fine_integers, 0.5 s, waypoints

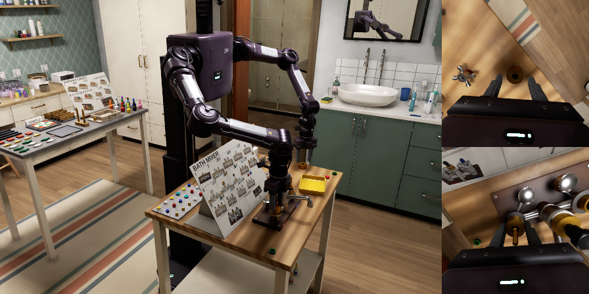R 493 -186 87, 0 0 -100, 21 98 0, 40. L 432 340 50, 0 0 -100, 72 69 -1, 56. Base. Camera 888 -1249 814, -48 79 -40, 86 52 -1
49308,-18600,8702,3254,31225,5,4010,43167,33952,5044,-12306,-28876,73,5589,0,0,0

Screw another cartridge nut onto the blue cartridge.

49325,-18530,8733,3308,31213,-13,3079,43161,33938,5027,-12310,-28874,78,5589,12,-2,2
